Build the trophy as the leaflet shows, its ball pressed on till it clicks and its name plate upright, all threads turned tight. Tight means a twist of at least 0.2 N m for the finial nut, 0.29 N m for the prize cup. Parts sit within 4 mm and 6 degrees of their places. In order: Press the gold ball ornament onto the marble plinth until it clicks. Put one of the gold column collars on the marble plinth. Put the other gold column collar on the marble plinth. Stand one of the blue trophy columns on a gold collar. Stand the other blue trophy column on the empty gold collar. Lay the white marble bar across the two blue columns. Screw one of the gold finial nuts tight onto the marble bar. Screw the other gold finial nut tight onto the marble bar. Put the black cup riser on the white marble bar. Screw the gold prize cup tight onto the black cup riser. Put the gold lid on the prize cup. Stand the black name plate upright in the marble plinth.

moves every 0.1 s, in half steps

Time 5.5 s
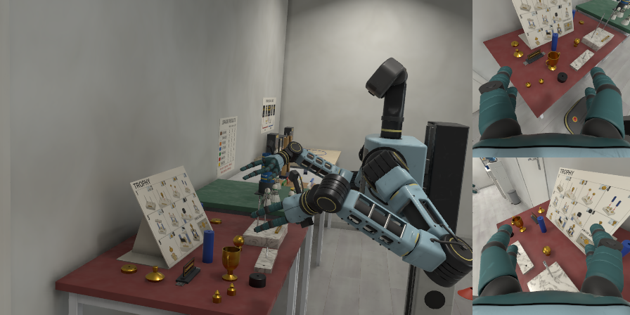C508 R526581705434533433433513573112t519434631i519566631m481566631r481434631e633591732 L537583555453549574582494556112t519566631i519434631m481434631r481566631e631590512

R503498499t500501500i500499500m500499500r500501500 L503500499
R495508490505502496500t500512500i500488500m500488500r500512500
R484524473512504489500
R472542454520506479500t500511500i500489500m500489500r500511500
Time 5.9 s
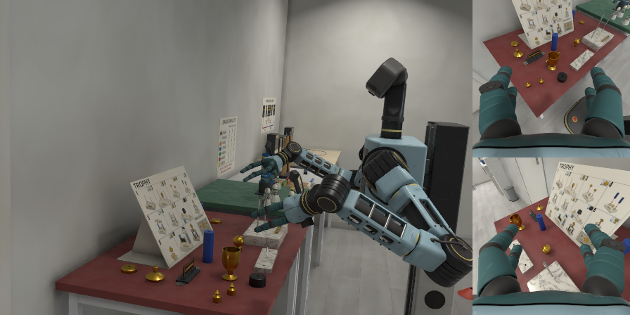C508 R524583702435539435434513574095t519445631i519556632m481556632r481444632e632590733 L537583555453549573582494557112t519566631i519434631m481434631r481566631e632590512

R464554440530510471500t500510499i500490499m500490499r500510499
R465562436538512465500t500511500i500490500m500490500r500510500
R467564435544516464500t500511500i500489500m500489500r500511500
R472564438544518464500t500512500i500489500m500489500r500511500
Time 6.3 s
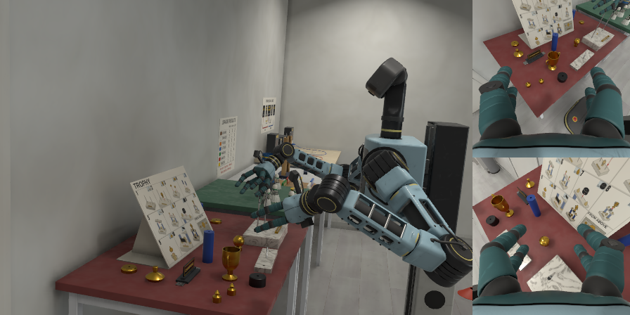C508 R518595691441564451442509581072t519457631i519545631m481545631r481455631e622585736 L537583555453549573582494557112t519566631i519434631m481434631r481566631e632590512

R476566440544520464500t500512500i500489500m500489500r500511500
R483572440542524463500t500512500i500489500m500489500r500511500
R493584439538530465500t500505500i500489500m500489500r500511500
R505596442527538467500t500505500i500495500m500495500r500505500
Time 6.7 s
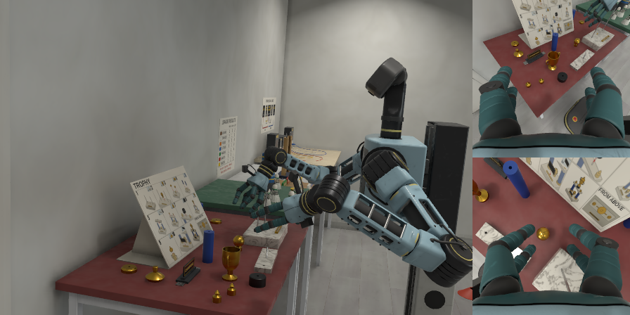C508 R515609682452585477456499590048t519469631i519533632m481533632r481467631e607586730 L537583555453549573582494557112t519566631i519434631m481434631r481566631e632590512

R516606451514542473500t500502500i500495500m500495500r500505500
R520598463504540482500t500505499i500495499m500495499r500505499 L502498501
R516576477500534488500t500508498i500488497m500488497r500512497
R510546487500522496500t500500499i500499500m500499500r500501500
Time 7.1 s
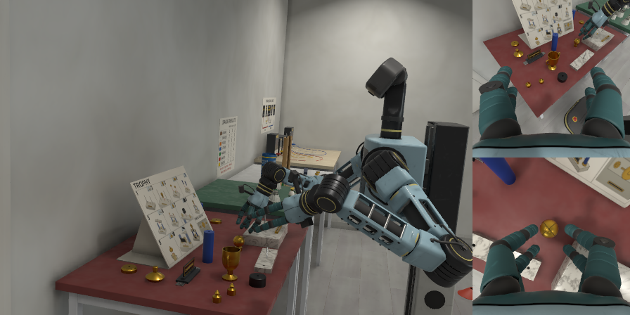C508 R518625676458590490477500597034t519475630i519525630m481525630r481475630e603593723 L537583555453549573582494556112t519566631i519434631m481434631r481566631e631590512

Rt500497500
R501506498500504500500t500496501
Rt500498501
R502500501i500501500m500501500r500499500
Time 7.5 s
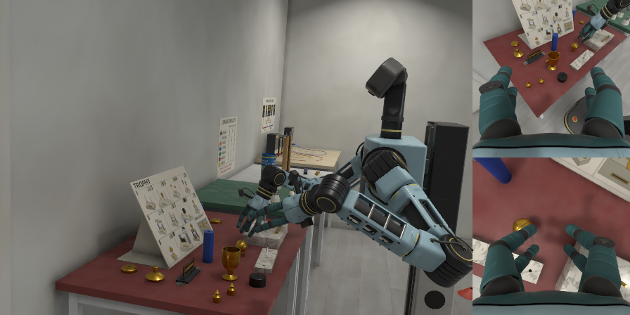C508 R518627675458591492480500598042t519471631i519529631m481529631r481471631e603594721 L537583555453549574582494556112t519566631i519434631m481434631r481566631e631590512

hold
hold
hold
R503498502
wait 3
R508492484491498499500
R513486463485498498500
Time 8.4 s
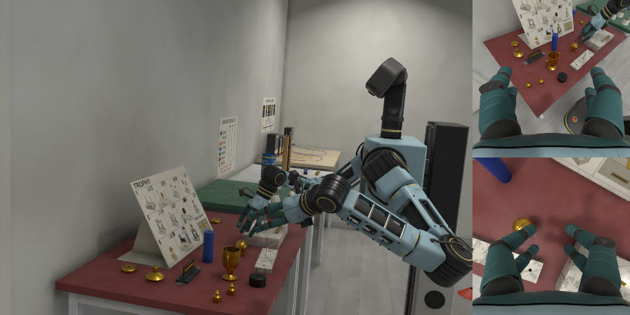C508 R519627675459591491480501598042t519471631i519529631m481529631r481471631e603594721 L537583555453549574582494556112t519566631i519434631m481434631r481566631e631590512

R515496438
R509512425498500499500
R499530433509500501500
R489540453512502503500
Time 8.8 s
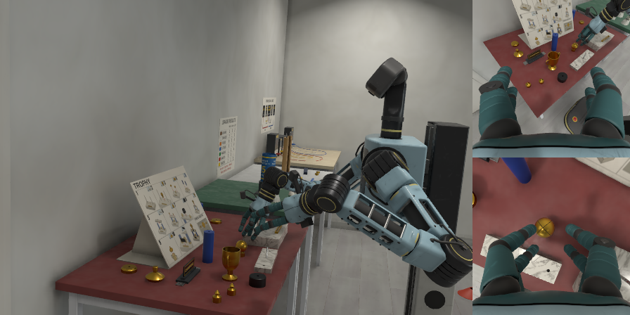C508 R520628664460591488479504598042t519471631i519529631m481529631r481471631e601597716 L537583555453549573582494557112t519566631i519434631m481434631r481566631e631590512

R484542476
R486540489
R488532497
R491526499
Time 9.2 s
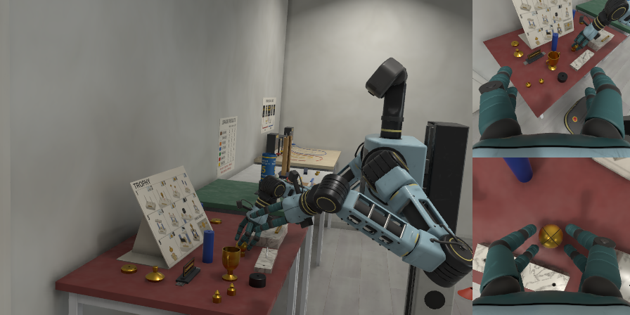C508 R517635660459591491480500598042t519471631i519529631m481529631r481471631e599599712 L537583555453549574582494556112t519566631i519434631m481434631r481566631e631590512

R496514500
hold
hold
hold
Rt500505500i500495500m500495500r500505500
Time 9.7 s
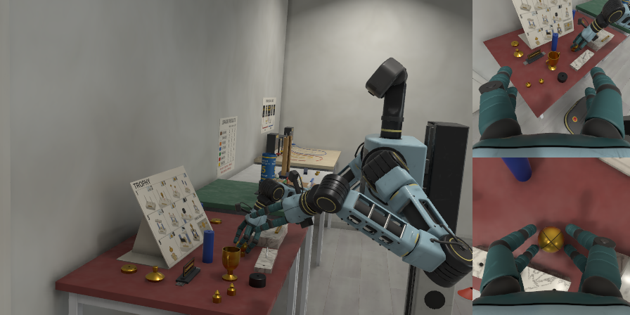C508 R516637660459591491480500598042t519471631i519529631m481529631r481471631e599600711 L537583555453549574582494556112t519566631i519434631m481434631r481566631e631590512

hold
Rt500505500i500495500m500495500r500505500
Rt500505500i500495500m500495500r500505500
Rt500505500i500495500m500495500r500505500
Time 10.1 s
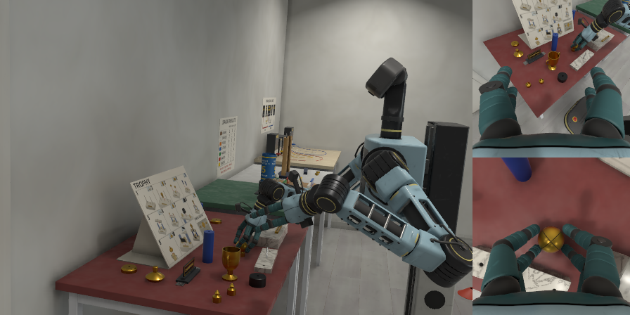C508 R516637660458591491480500598031t519477631i519524631m481524631r481476631e599600711 L537583555453549574582494556112t519566631i519434631m481434631r481566631e631590512

Rt500505500i500495500m500495500r500505500
Rt500505500i500495500m500495500r500505500
Rt500501500i500499500m500499500r500501500
Rt500511496i500483494m500483494r500516494
Rt500521490i500468484m500469484r500531484
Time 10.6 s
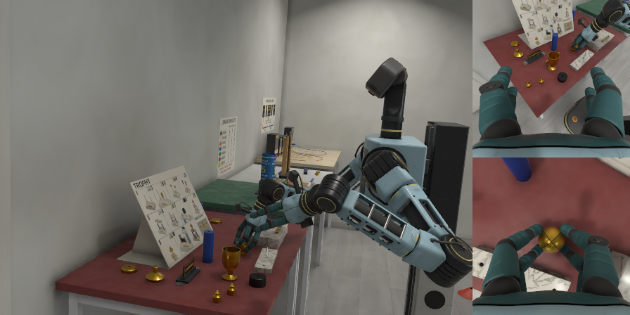C508 R516637660458591491480500598024t519480631i519520631m481520631r481480631e599600711 L537583555453549574582494556112t519566631i519434631m481434631r481566631e631590512

R502498501t500528485i500459474m500459474r500540475
R502488501t500526487i500461476m500461476
R503474502t499524488r500537477
R517460511501502498500
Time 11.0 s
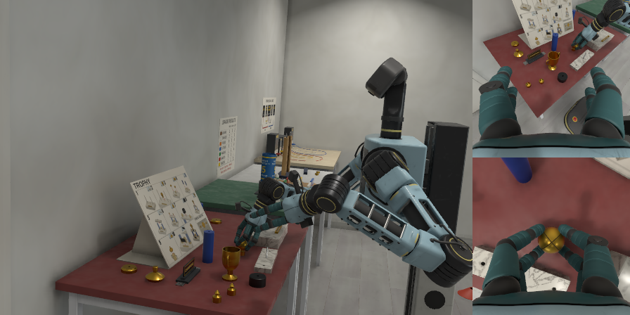C508 R516635660458590491480500598019t520483629i519518630m481518630r481483630e599599712 L537583555453549574582494556112t519566631i519434631m481434631r481566631e631590512

R534452521499504497500t499522490i500465479m500465480r500534480e509486527
R562450541499506494500t499518493i500470485m500471485r500529486e533482549
R583450559499506494500t499520491i500467481m500467482r500532482
R598454573497506493500t499523489i500463478m500464478r500536479
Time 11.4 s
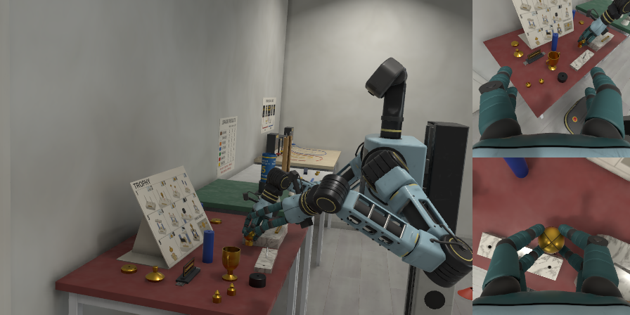C508 R525627666460591492483501599019t520483630i519518630m481518630r481482630e603597719 L537583554453549574582494556112t519566631i519434631m481434631r481566631e631590512

R602458582497506493500t499524488i500462476m500463477r500537477
R598462592499508494500
R591466599499510494500
R579472608500512496500
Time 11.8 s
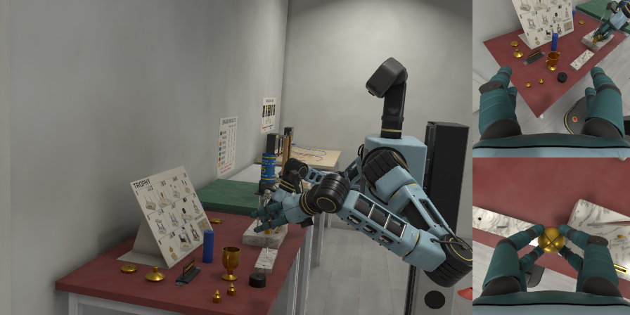C508 R541620682461592492488503599019t520483630i519518630m481518630r481483630e620589732 L537583555453549574582494556112t519566631i519434631m481434631r481566631e631590512

R563476615500516496500e599392568
R534484623502522497500
R505492625503528499500
R468504616505534503500
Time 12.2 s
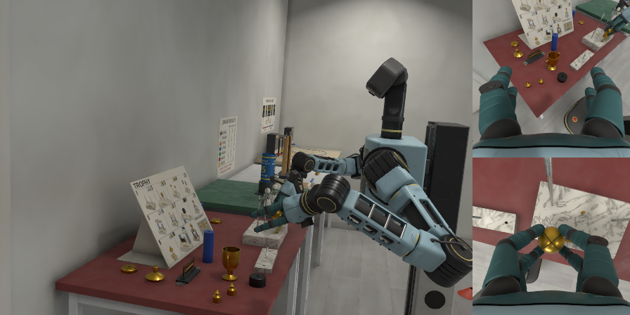C508 R548617702462592497500503600019t520483630i519518630m481518630r481483630e635572742 L537583555453549574582494556112t519566631i519434631m481434631r481566631e631590512

R442512601507536507500
R434516572506532506500
R439516545506524506500
R461510521504516505500
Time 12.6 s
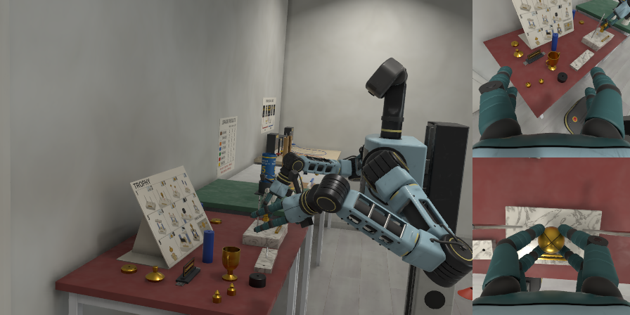C508 R538620717460591507518501598019t520483630i519518630m481518630r481483630e631577740 L537583555453549573582494557112t519566631i519434631m481434631r481566631e631590512

R481504507502508504500
hold
hold
hold
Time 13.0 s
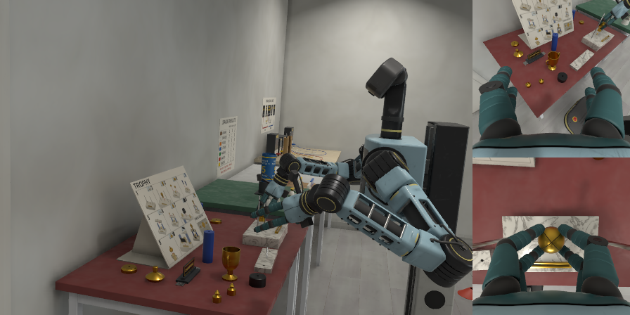C508 R535620718459591509522500598019t520483630i519518630m481518630r481483630e629579739 L537583555453549573582494556112t519566631i519434631m481434631r481566631e631590512

hold
R501500498
R501502498
R500506496503500499500i501462476m501463477r501537477
R500510496
R500512496503500499500
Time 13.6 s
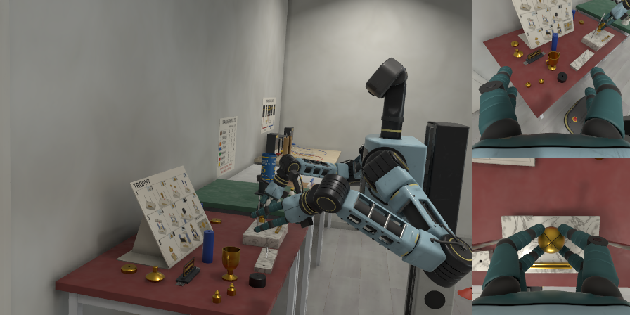C508 R535621717459591510522499598019t520483630i519518630m481518630r481483630e629580739 L537583555453549573582494556112t519566631i519434631m481434631r481566631e631590512

R501512498i501462476m501463477r501537477
R503512499i501462476m501463477r501537477
R503512499t498518492i501468482m501469483r501531483
R502512501t498516494i501472486m501473486r501527487
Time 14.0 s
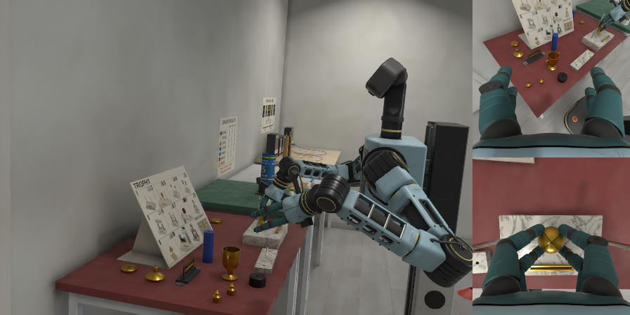C508 R535624717459591510522498598019t519483630i519518630m481518630r481482630e629581739 L537583555453549574582494556112t519566631i519434631m481434631r481566631e631590512

R502512501i501472486m501472486r501527487
R502512501i501472486m501472486r501527487
R503510499t499517493i501472486m501472486r501528486
Ri501472486m502472486r502528486
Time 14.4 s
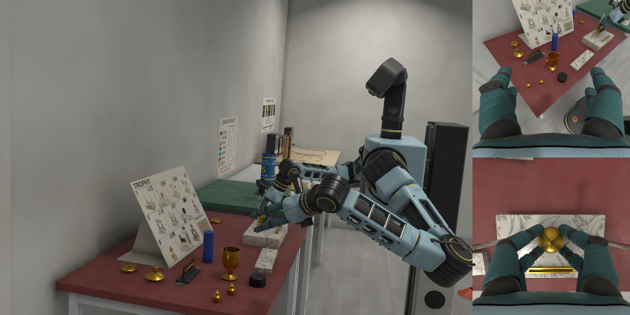C508 R535626717459591511522498598020t519482630i519518630m481518630r481482630e629581738 L537583555453549574582494556112t519566631i519434631m481434631r481566631e631590512

Ri502472486m502472486r502528486
Ri502472486m502472486r502528486
Ri502472486m502472486r502528486
Ri502472486m502472486r502528486
Ri502472486m502472486r502528486
R501500498i502472486m502472486r502528486
R501504498i502472486m502472486r502528486
R500510500i502472486m502472486r502528486
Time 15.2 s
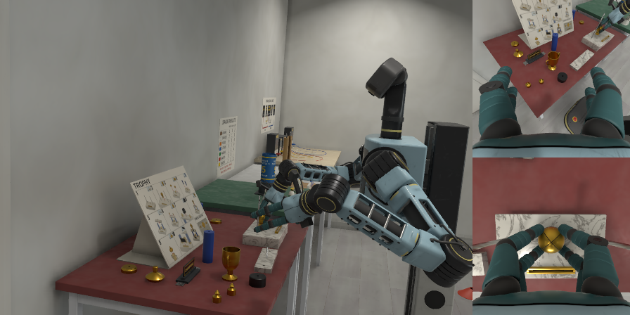C508 R535626717459591511522498598020t519482630i519518630m481518630r481482630e629582738 L537583555453549574582494556112t519566631i519434631m481434631r481566631e631590512

R502512501i502472486m502472486r502528486
R502514501i502472486m502472486r502528486
R503516499t499519492i502468483m502469483r502531484
R503520499t499522490i502465479m502466480r502534480
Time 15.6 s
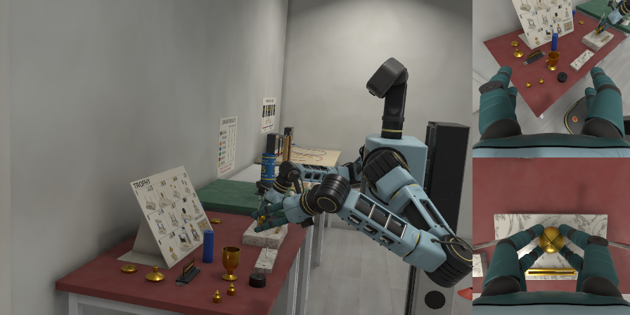C508 R535627717458590511522498598020t519482630i519518630m481518630r481482630e629582738 L537583554453549574582494556112t519566631i519434631m481434631r481566631e631590512

R502522501499500497500t499524488i501462476m501463476r501537477
R502524501i501462476m501463476r501537477
Rt499525487m500463477
hold
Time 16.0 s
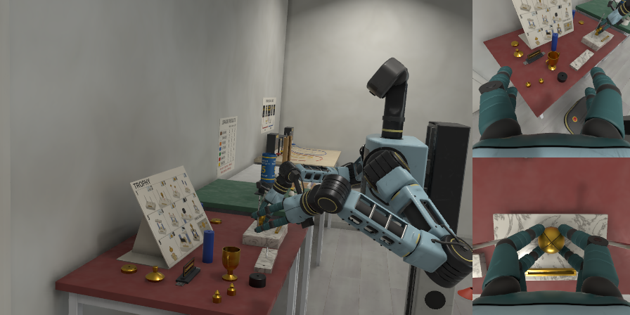C508 R535628717458590511522498598019t519483629i519518630m481517630r481483630e629582738 L537583554453549574582494556112t519566631i519434631m481434631r481566631e631590512

R502514501
R502504501
R502498501
R503494499
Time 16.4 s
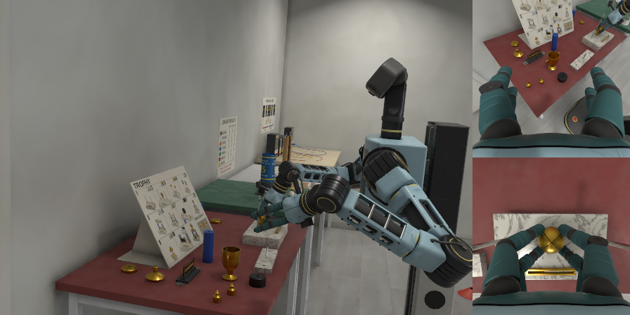C508 R535628717459591511521498598019t520483629i519518630m481517630r481483630e629582738 L537583555453549574582494556112t519566631i519434631m481434631r481566631e631590512

R503492499
hold
R501492498
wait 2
Rt499519492i500470485m500470485r500529485
R503492499t500507498i500489496m500489496r500511496
Rt500499500i500501500m500501500r500499500
